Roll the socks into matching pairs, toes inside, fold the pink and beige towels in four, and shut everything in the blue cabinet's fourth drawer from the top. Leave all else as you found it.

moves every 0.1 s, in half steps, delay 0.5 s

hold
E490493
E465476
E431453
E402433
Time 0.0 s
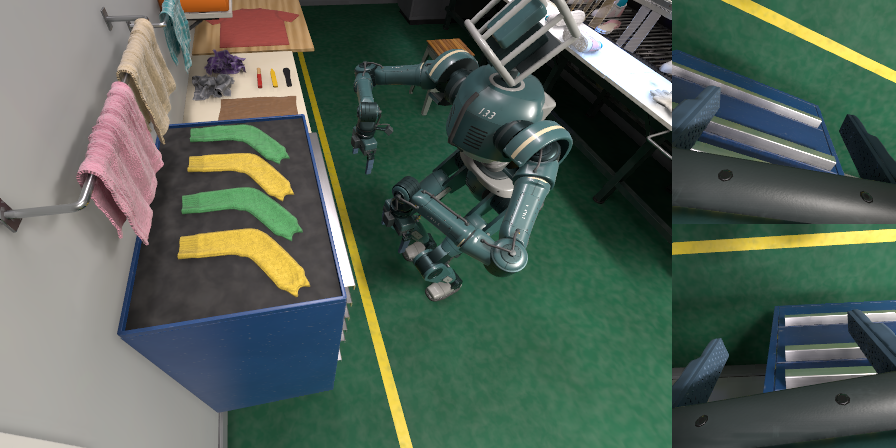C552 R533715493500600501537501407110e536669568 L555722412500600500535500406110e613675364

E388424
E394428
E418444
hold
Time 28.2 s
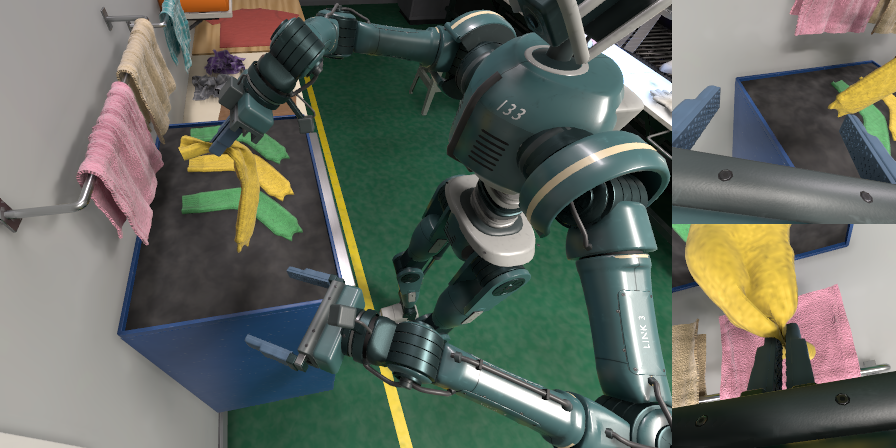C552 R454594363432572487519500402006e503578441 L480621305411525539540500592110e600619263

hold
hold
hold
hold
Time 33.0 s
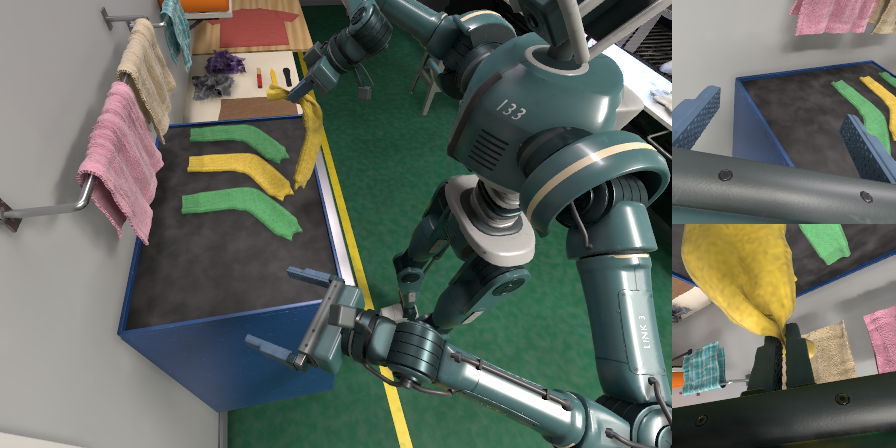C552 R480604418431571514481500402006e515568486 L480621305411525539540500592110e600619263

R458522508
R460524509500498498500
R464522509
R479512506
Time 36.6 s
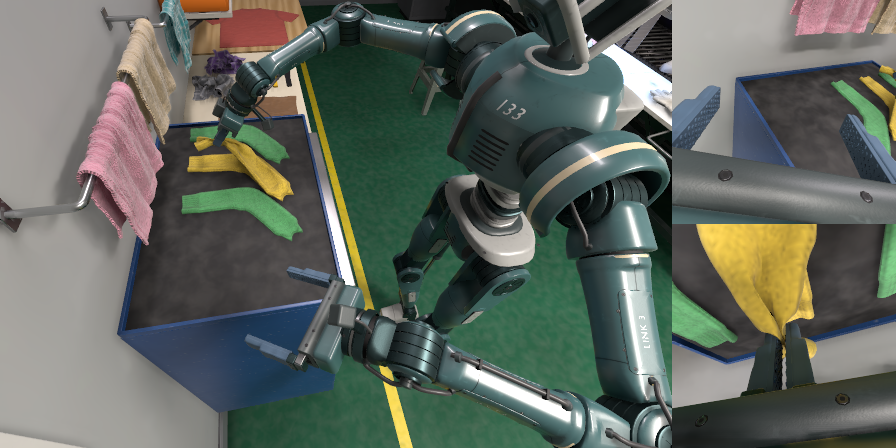C552 R425651434445583497506500400006e512592485 L480621305411525539540500592110e600619263

R487522504500496498500
hold
hold
hold
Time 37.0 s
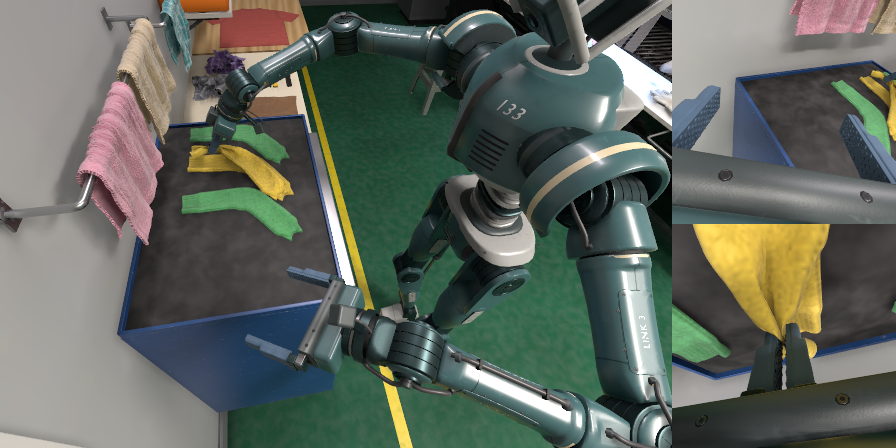C552 R419659436449586492513498401006e510596481 L480621305411525539540500592110e600619263

R502500490
R505502485500498498500
R505502487
hold
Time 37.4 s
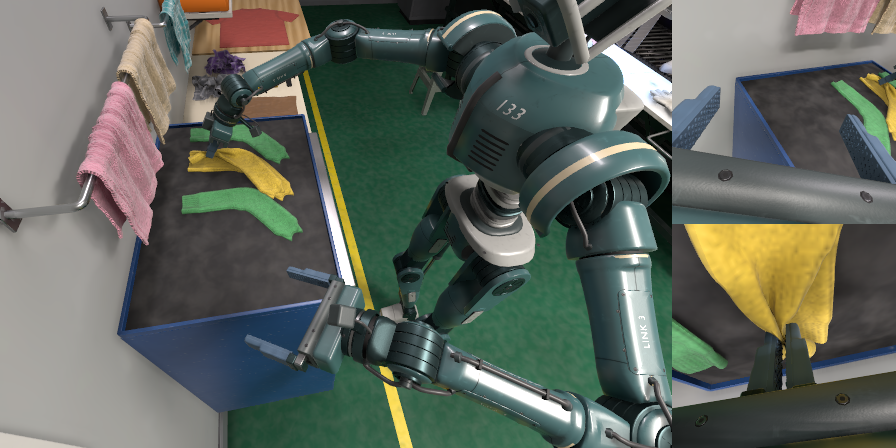C552 R417663436451587491515498401006e508599477 L480621305411525539540500592110e600619263

hold
hold
hold
R500500500500500500524
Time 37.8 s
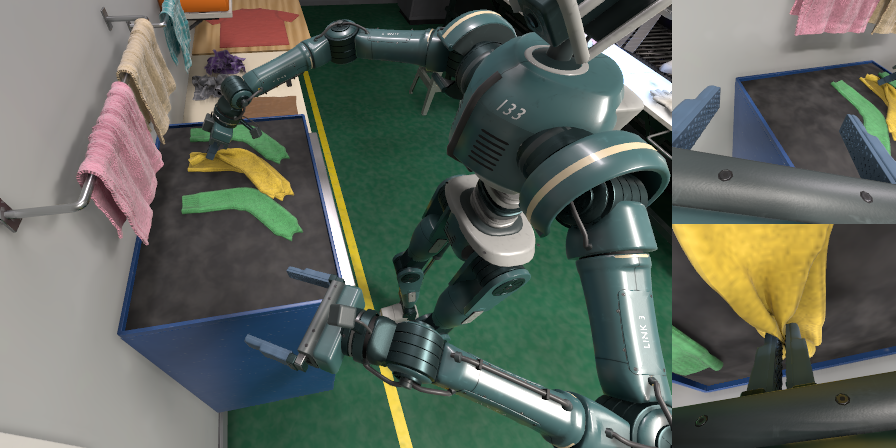C552 R417663434451587491516498401006e508599476 L480621305411525539540500592110e600619263

hold
hold
hold
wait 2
R500500500500500500530
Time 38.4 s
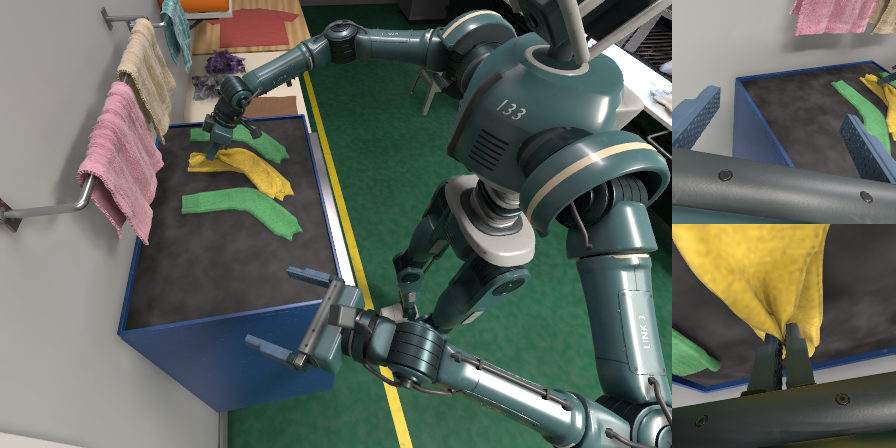C552 R417663434451587491516498401009e508599476 L480621305411525539540500592110e600619263

hold
hold
hold
hold
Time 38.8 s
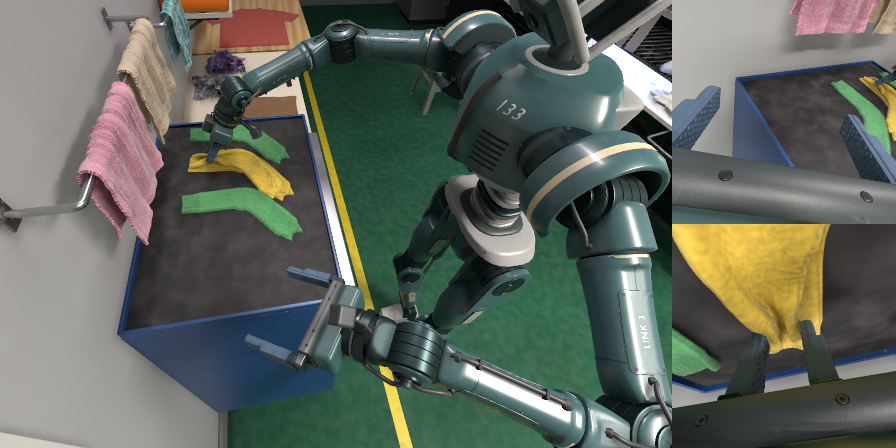C552 R417663434451587491516498401030e508599476 L480621305411525539540500592110e600619263

hold
R500500500500500500538
hold
hold
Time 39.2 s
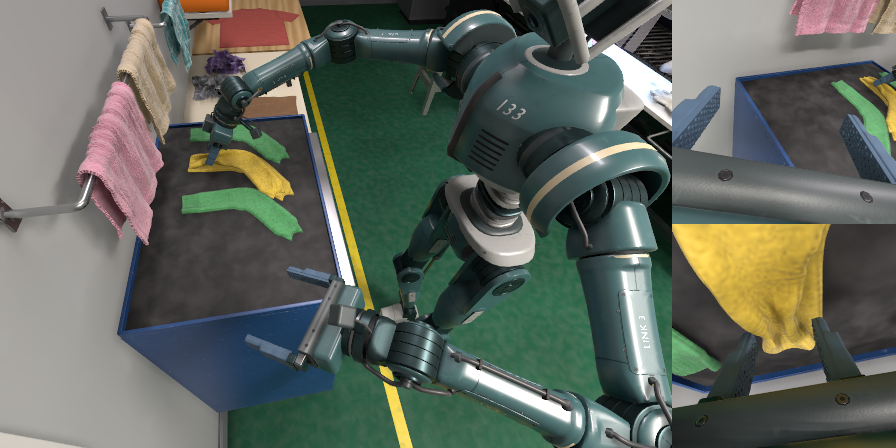C552 R417663434451587491516498401055e508599476 L480621305411525539540500592110e600619263

hold
hold
hold
hold
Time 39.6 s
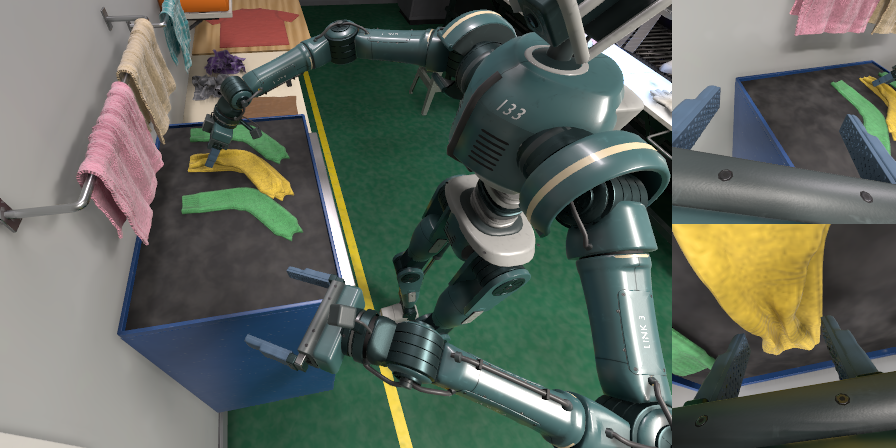C552 R417663434451587491516498401070e508599476 L480621305411525539540500592110e600619263

hold
hold
R496502499
R492506500
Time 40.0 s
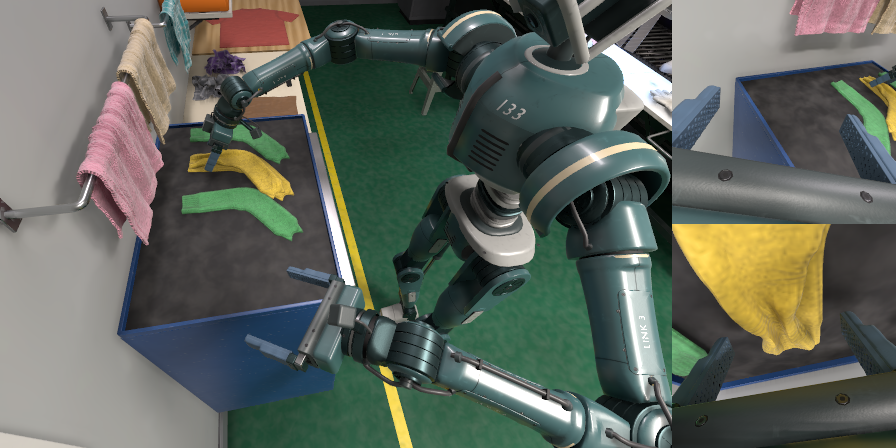C552 R417663434451587491516498401098e508599476 L480621305411525539540500592110e600619263

R490506500
R490506500502502502500
R490508498
R492508499
R494508501502500500500
R496510501
R498510500
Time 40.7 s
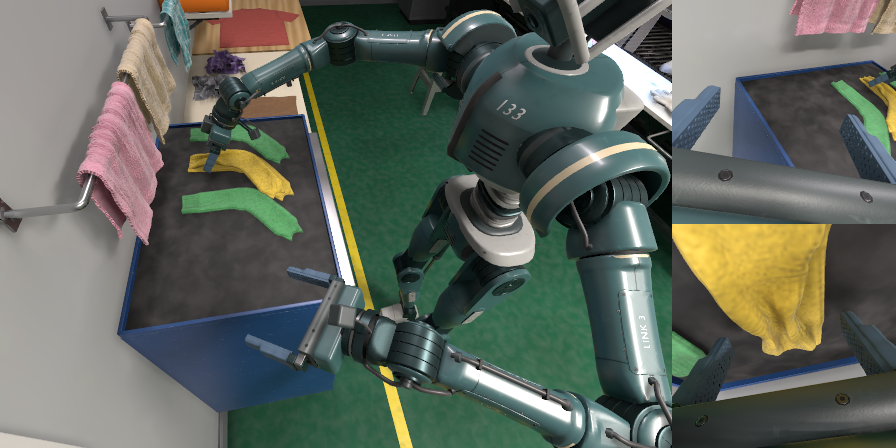C552 R416664434452587491516498401098e507599474 L480621305411525539540500592110e600619263

R500508500
R500508500
R500508500
R500508500
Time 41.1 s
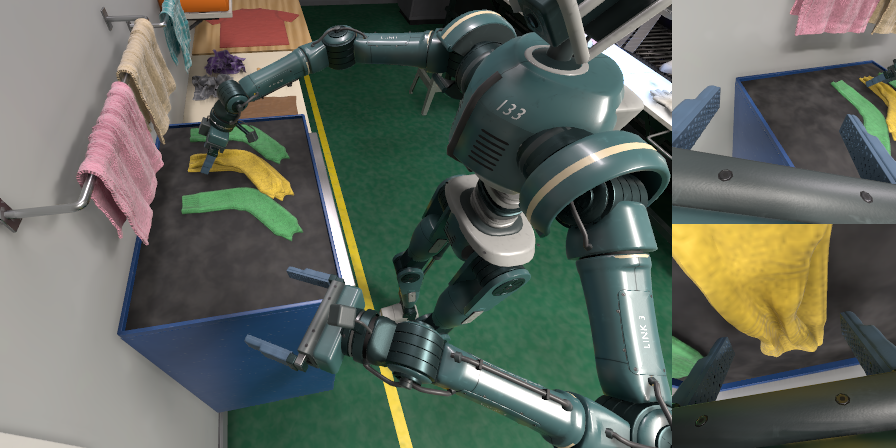C552 R414665434451586492515499401098e506600472 L480621305411525539540500592110e600619263

R500510500
R500500500
hold
hold
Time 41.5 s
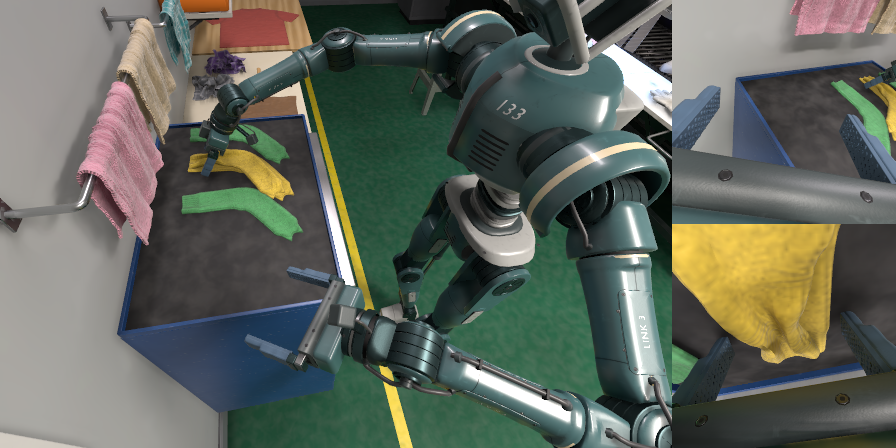C552 R414668434450587492515500401098e506602471 L480621305411525539540500592110e600619263

hold
hold
hold
R500500500500500500496
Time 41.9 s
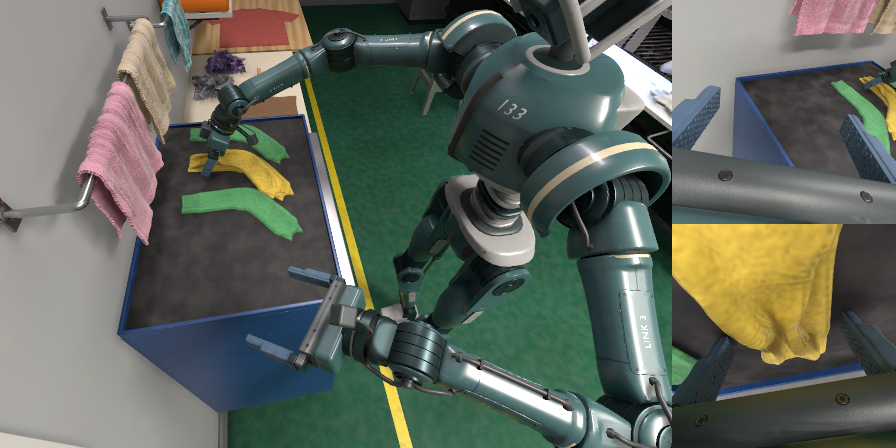C552 R414668434450586492515500401098e506602471 L480621305411525539540500592110e600619263

hold
R500500500500500500496
hold
R500500500500500500496
hold
R500500500500500500496
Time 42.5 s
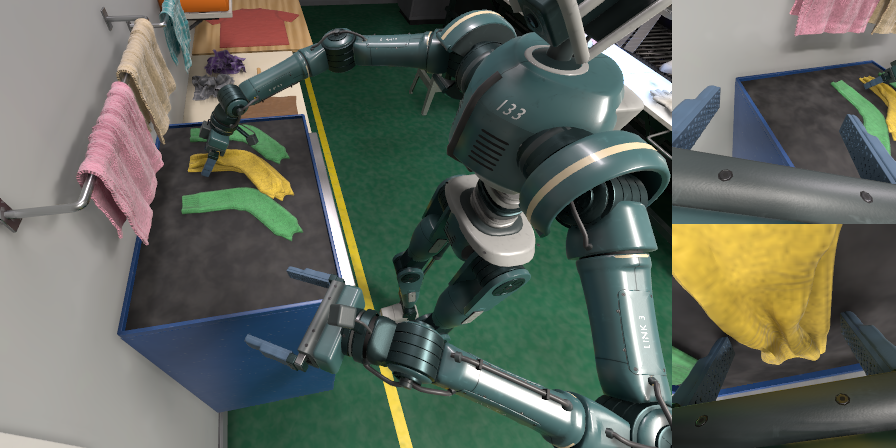C552 R414668434450587492515500401094e506602471 L480621305411525539540500592110e600619263

hold
R500500500500500500496
hold
R500500500500500500496
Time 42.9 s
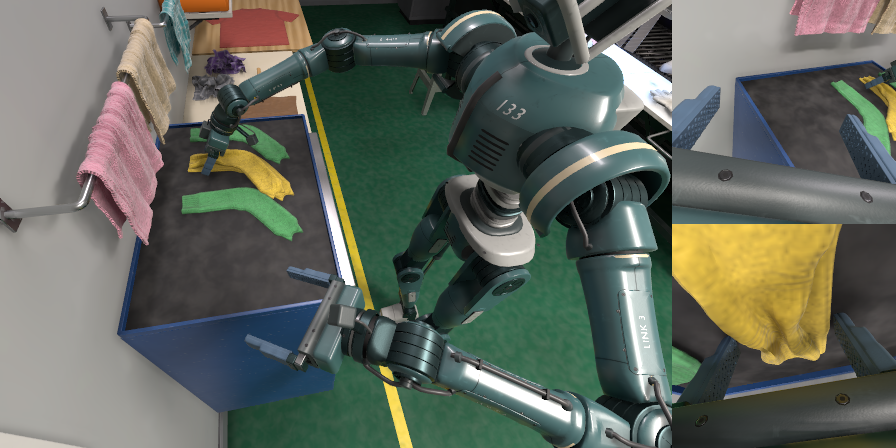C552 R414668434450587492515500401086e506602471 L480621305411525539540500592110e600619263

hold
R500500500500500500496
hold
R500500500500500500496
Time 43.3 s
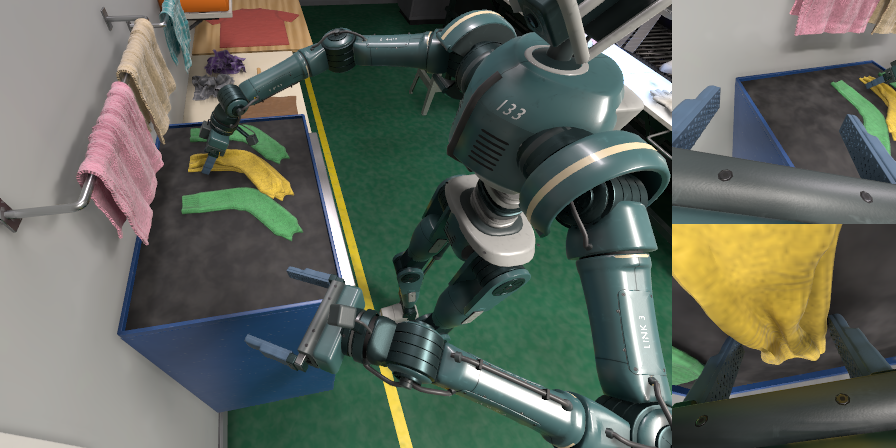C552 R414668434450587492515500401078e506602471 L480621305411525539540500592110e600619263

hold
R500500500500500500496
hold
R500500500500500500496
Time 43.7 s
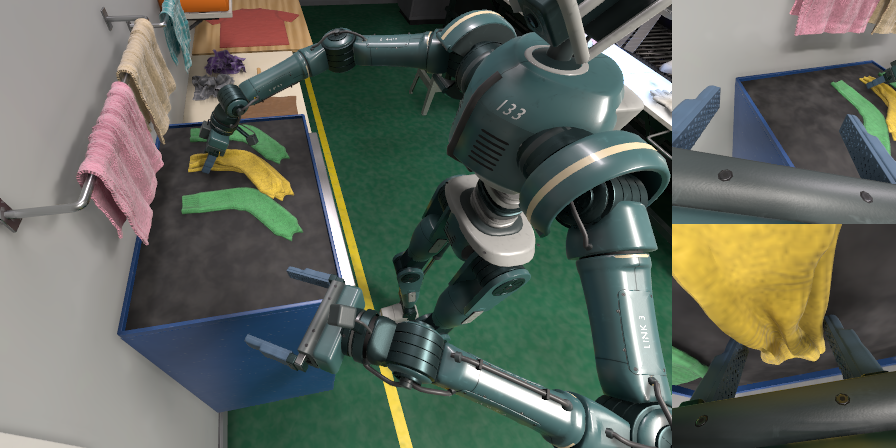C552 R414668434450587492515500401070e506602471 L480621305411525539540500592110e600619263

hold
R500500500500500500496
hold
hold
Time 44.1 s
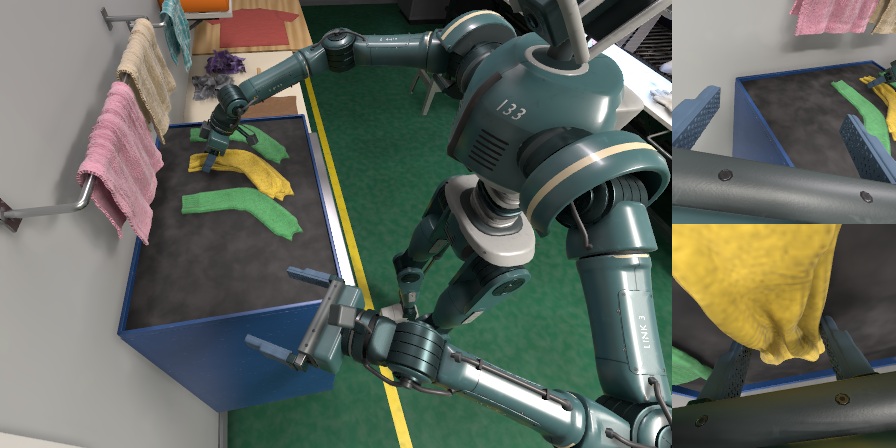C552 R414668434450587492515500401062e506602471 L480621305411525539540500592110e600619263

hold
R500500500500500500496
hold
R500500500500500500496
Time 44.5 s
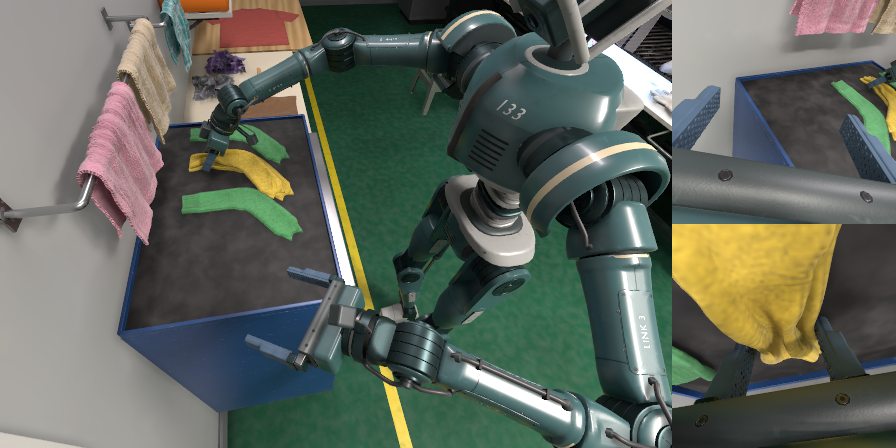C552 R414668434450587492515500401054e506602471 L480621305411525539540500592110e600619263

hold
R500500500500500500496
hold
R500500500500500500497
hold
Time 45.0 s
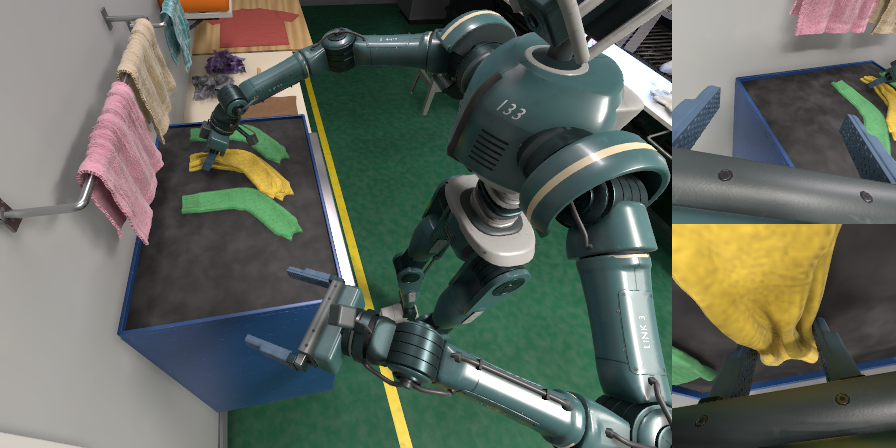C552 R414668434450587492515500401050e506602471 L480621305411525539540500592110e600619263

hold
hold
R500500500500500500496
hold
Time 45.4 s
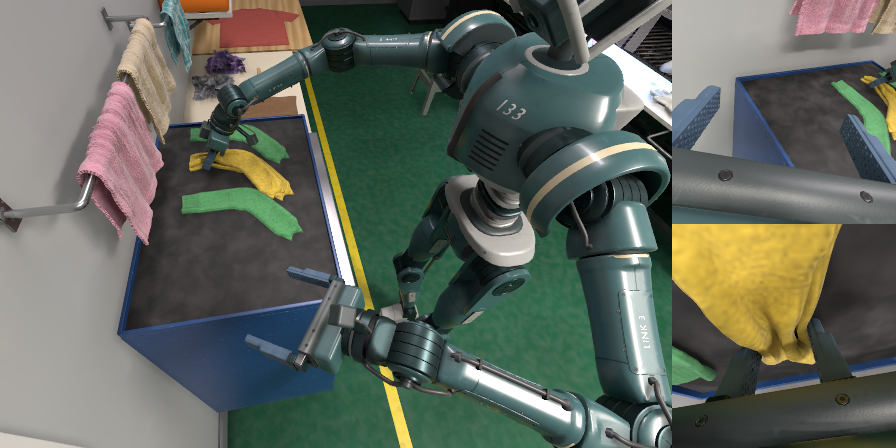C552 R414668434450587492515500401042e506602471 L480621305411525539540500592110e600619263

R500500500500500500496
hold
R500500500500500500496
hold
R500500500500500500497
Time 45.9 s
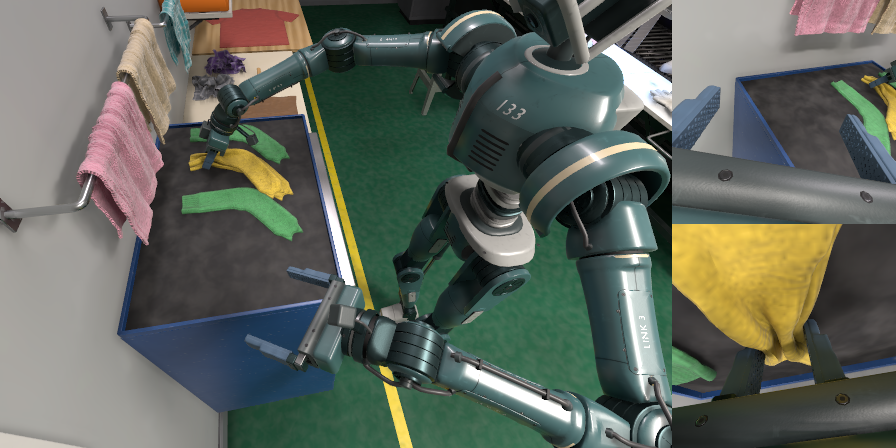C552 R414668434450587492515500401035e506602471 L480621305411525539540500592110e600619263

hold
hold
hold
R500500500500500500496
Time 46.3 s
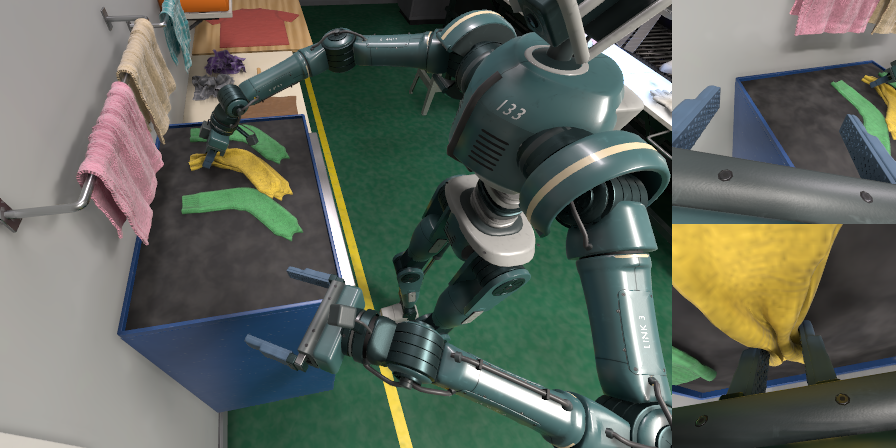C552 R414668434450587492515500401027e506602471 L480621305411525539540500592110e600619263

hold
R500500500500500500496
hold
R500500500500500500496
hold
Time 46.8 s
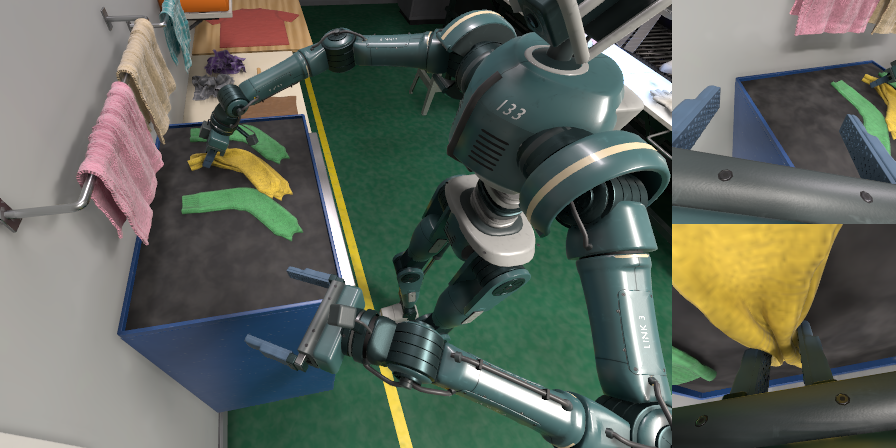C552 R414668434450587492515500401024e506602471 L480621305411525539540500592110e600619263

R500502500500500500497
hold
R500502500500500500497
hold
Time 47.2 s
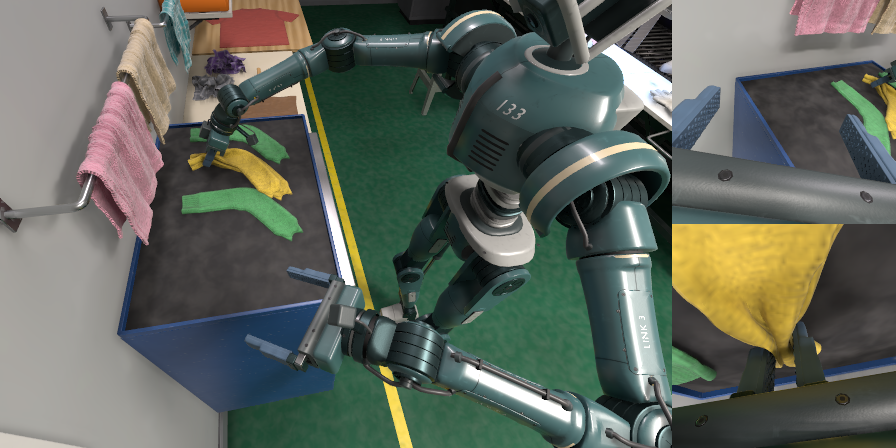C552 R414668434450587492515500401016e506602471 L480621305411525539540500592110e600619263

hold
hold
R500500500500500500497
R500500500500500500505
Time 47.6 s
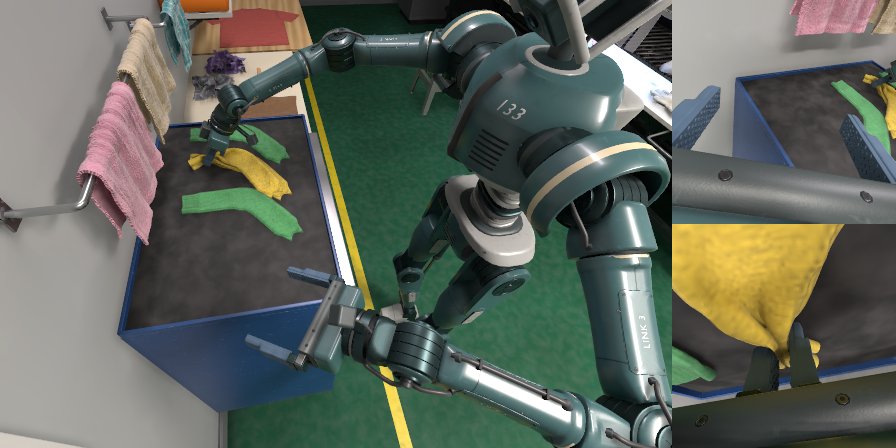C552 R414668434450586492515500401010e506602471 L480621305411525539540500592110e600619263

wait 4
R502472500500500502500
R504444499499498504500
R509430498
R511434496500498502500
R511434496499496504500
R513436496499496504500
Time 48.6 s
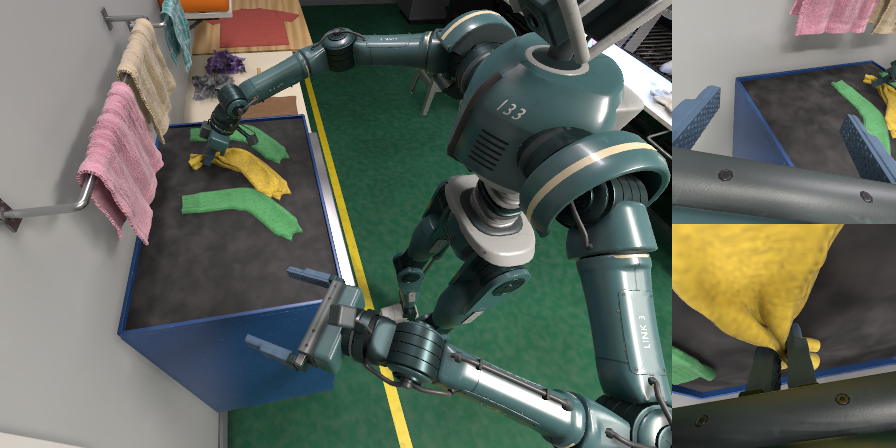C552 R414668434450586492515500401007e506602471 L480621305411525539540500592110e600619263

R515436497499496506500
R519438495497496507500
R523438494497494507500
R526438493499494508500
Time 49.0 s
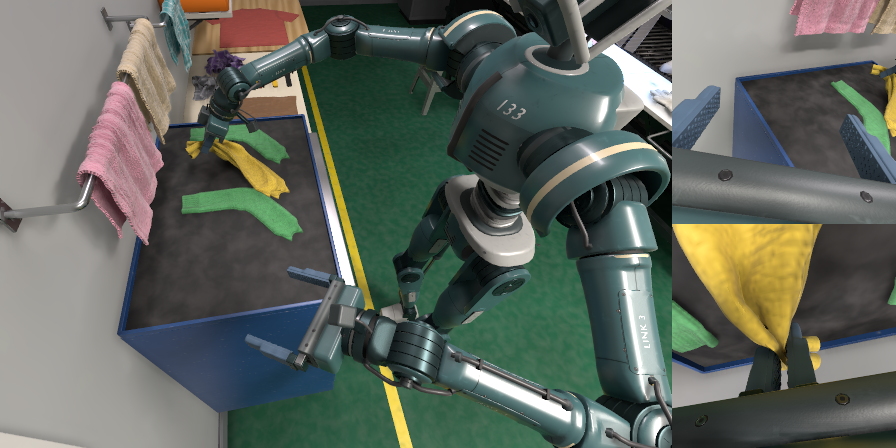C552 R415656433448585492516500401007e508595477 L480621305411525539540500592110e600619263

R530438491499494508500
R534440490497494507500
R536440491497494507500
R538440491498494510500
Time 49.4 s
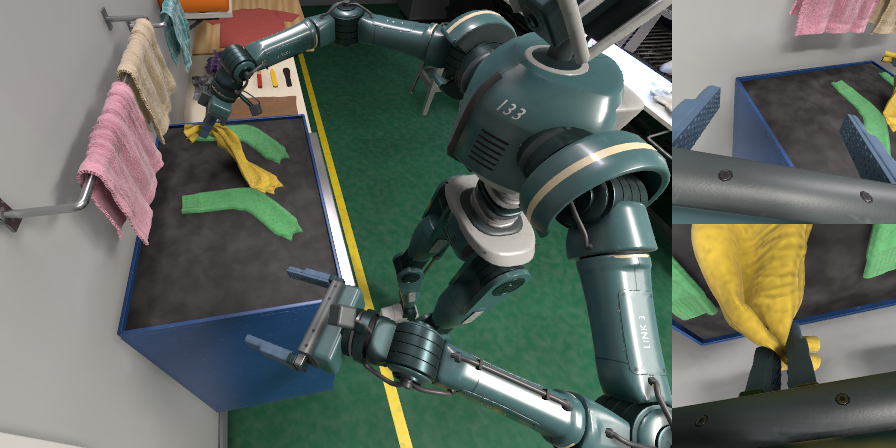C552 R419641432445582489519500402007e510589483 L480621305411525539540500592110e600619263

R539442487498494510500
R539442485497492507500
R537446485497492507500
R535446484499494508500
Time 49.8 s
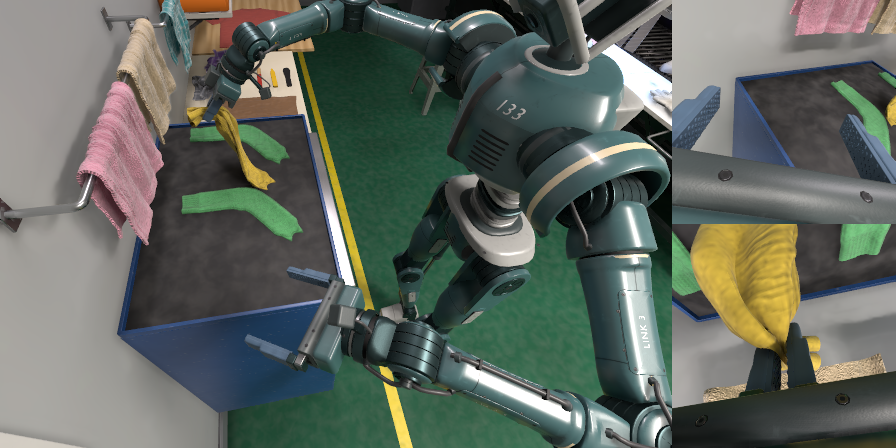C552 R426627431440579485524499403007e515585490 L480621305411525539540500592110e600619263

R534448482499494508500
R532448480497494507500e512482510
R529452477497494507500e509480506
R525454474499492508500
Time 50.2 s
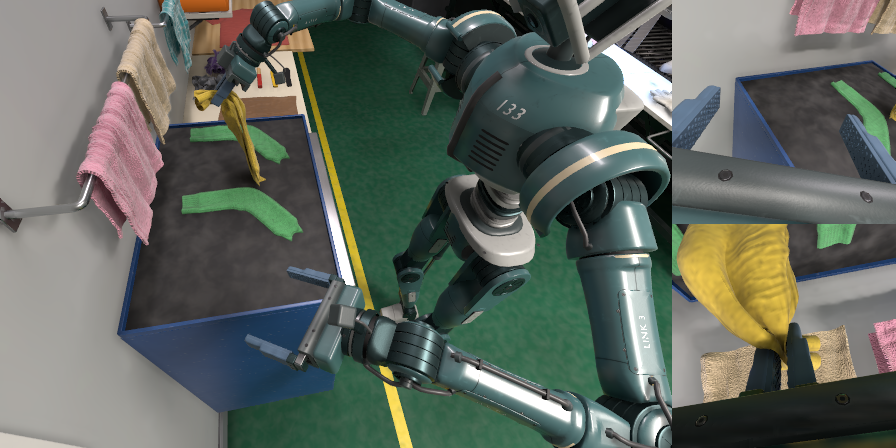C552 R434614428436574480529499404007e519581496 L480621305411525539540500592110e600619263

R522456468497490507500
R522454459497488506500
R523456451497486506500
R524454446497486506500
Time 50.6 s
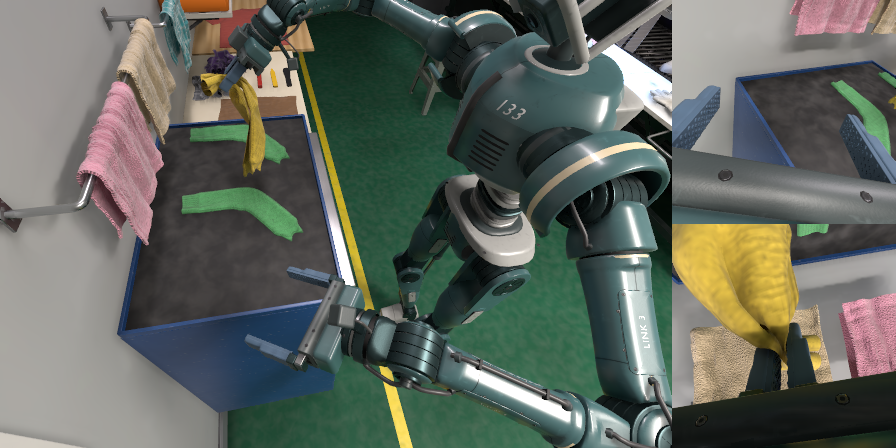C552 R442602425432569476533500406007e522578499 L480621305411525539540500592110e600619263

R526456440497486506500
R524460437497486506500
R522464437497486506500
R520468437497486506500
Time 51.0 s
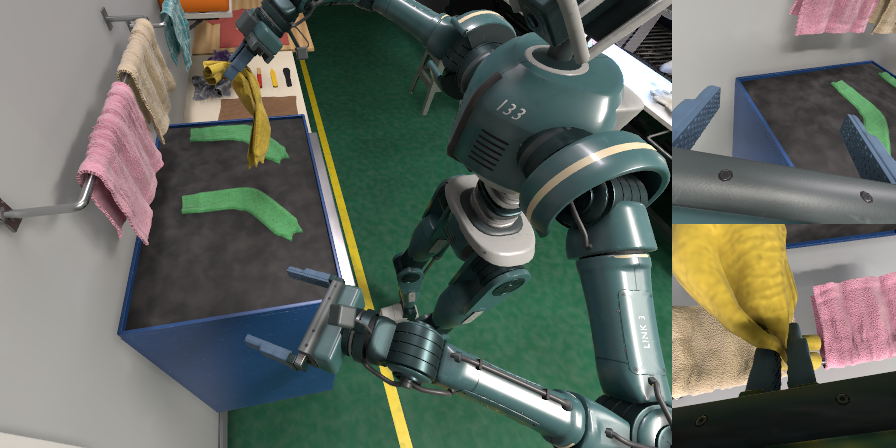C552 R447594419430565471538500408007e522574498 L480621305411525539540500592110e600619263

R517476440497486506500
R513484443497486506500
R510492449497490504500e487490473
R509496451497492504500e489488473
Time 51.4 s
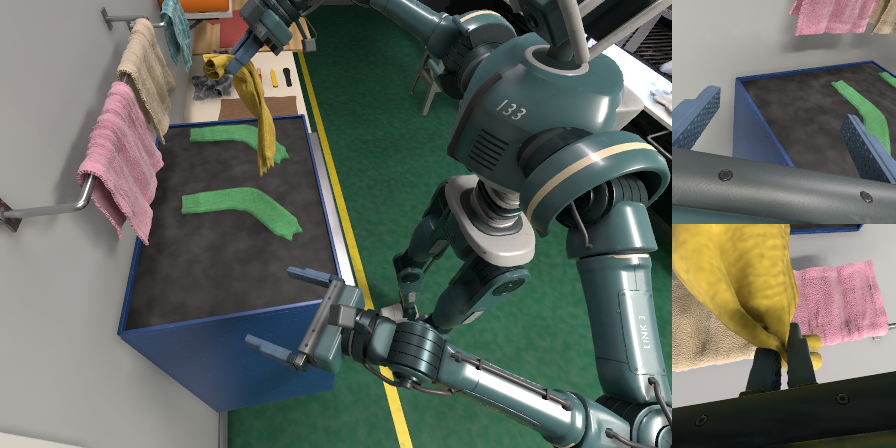C552 R453583405431561461549500413007e519571493 L480621305411525539540500592110e600619263

R509496451497492504500
R509496453498492502500
R508496455498492502500
R508498455498492502500
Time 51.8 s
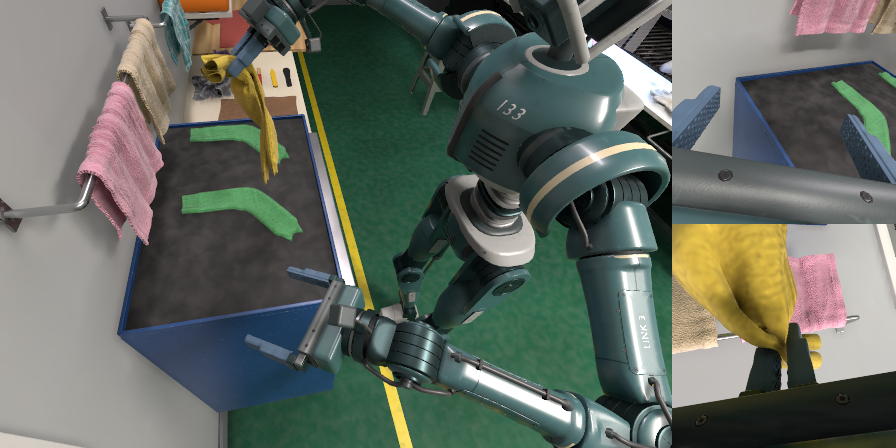C552 R457578392433558453558500418007e515568486 L480621305411525539540500592110e600619263

R506498456498492502500
R506498458500492502500
R506500458499494504500
R503500462497494504500
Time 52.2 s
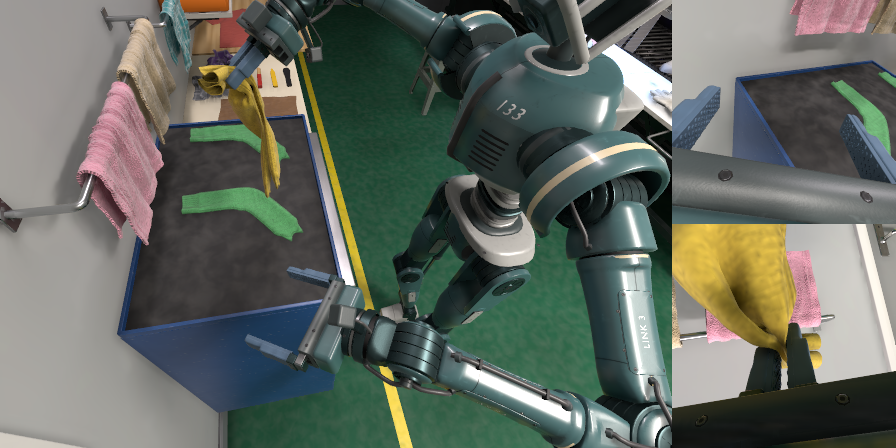C552 R458577382435556449562500421007e513566480 L480621305411525539540500592110e600619263

R502500478
hold
hold
hold
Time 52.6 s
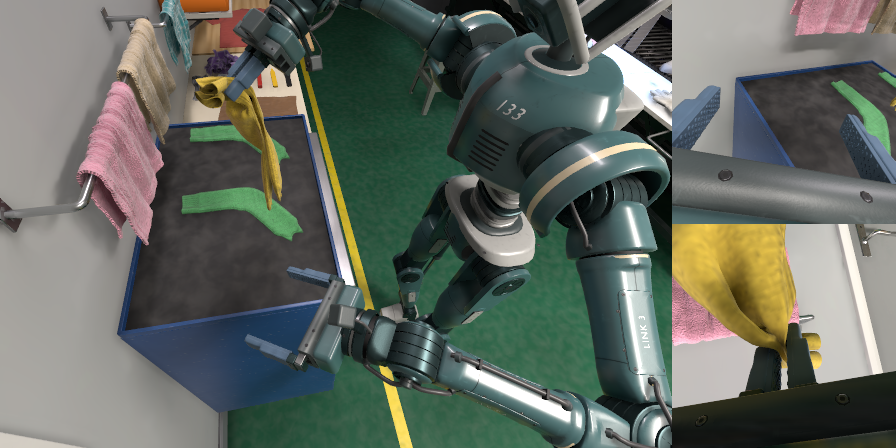C552 R460576371438554444567500426007e510566474 L480621305411525539540500592110e600619263

hold
hold
hold
hold
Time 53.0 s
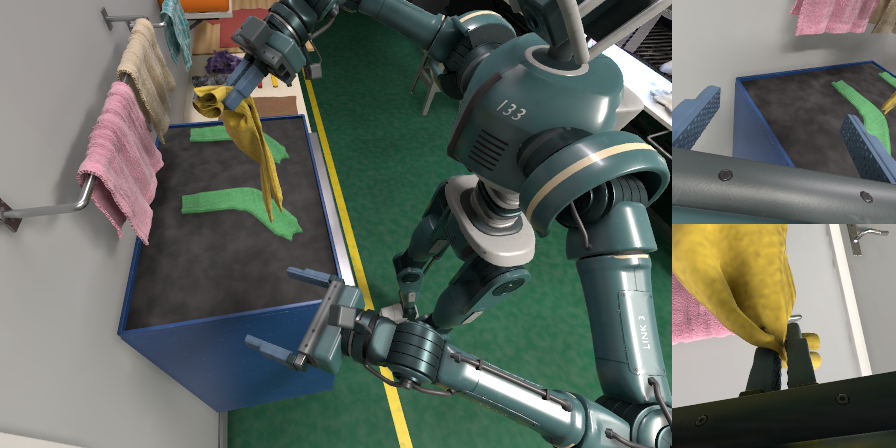C552 R461576366438553442569500427007e509566470 L480621305411525539540500592110e600619263

hold
hold
hold
hold
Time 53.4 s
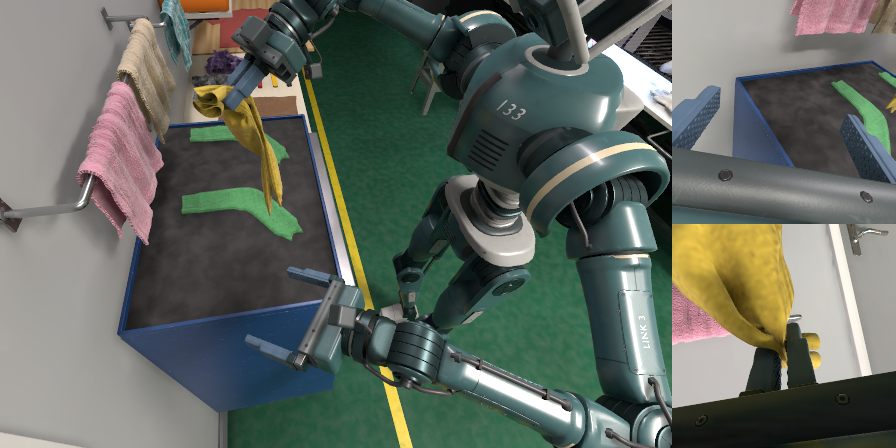C552 R461576366438553441569500427007e509566470 L480621305411525539540500592110e600619263

hold
L499500504
L498498512502504500500
L498496522502506500500e490496498
